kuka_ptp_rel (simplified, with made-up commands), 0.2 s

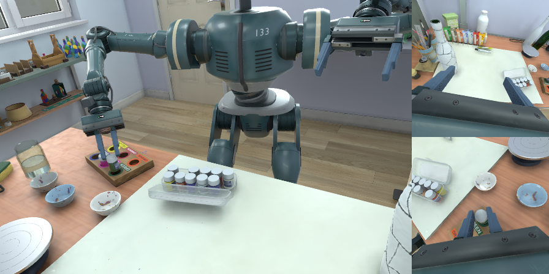R joints 16 99 -32 123 -86 28 -7, 437 -335 75, 59 38 -71, 54 -84 0, 27. L joints 4 99 25 134 -92 53 33, 433 265 300, 79 -30 -53, -38 -93 -3, 110. Torso joints 260. Base. Camera 1052 171 501, -83 -29 -48, -27 96 -11

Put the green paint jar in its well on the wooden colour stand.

R: PTP_REL {A1 -0.32, A2 -0.41, A3 -0.72, A4 -0.43, A5 0.26, A6 -0.89, A7 -0.76}
R: GRIP(22.5)
L: PTP_REL {A1 -0.05, A2 0.10, A3 0.02, A4 -0.01, A5 0.01, A6 -0.07, A7 0.04}
